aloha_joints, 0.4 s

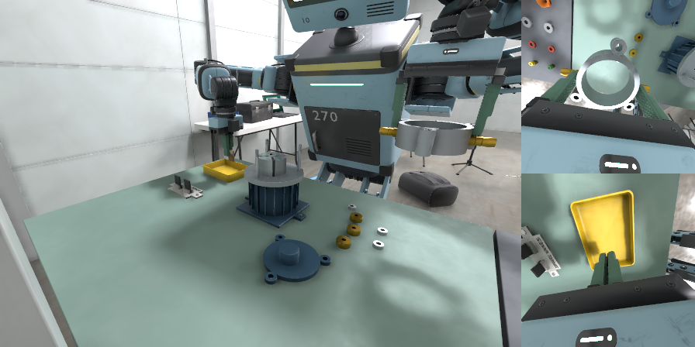R joints 133 62 -110 130 -89 81 -23, 389 -264 86, -1 -1 -100, -100 0 1, 4. L joints 132 62 -78 119 106 -106 60, 417 294 243, 1 0 -100, 1 -100 0, 104. Torso joints 379. Base. Camera 915 335 311, -71 -61 -36, -65 76 -1
[2.297, 1.086, -1.369, 2.079, 1.856, -1.855, 1.051, 0.94, 2.327, 1.075, -1.914, 2.277, -1.550, 1.411, -0.396, 0.03, 0.379, 0.000, 0.000, 0.000]

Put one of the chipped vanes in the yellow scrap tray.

[2.299, 1.085, -1.368, 2.078, 1.859, -1.858, 1.051, 0.82, 2.233, 1.065, -1.950, 2.265, -1.659, 1.346, -0.380, 0.00, 0.379, 0.000, 0.000, 0.000]
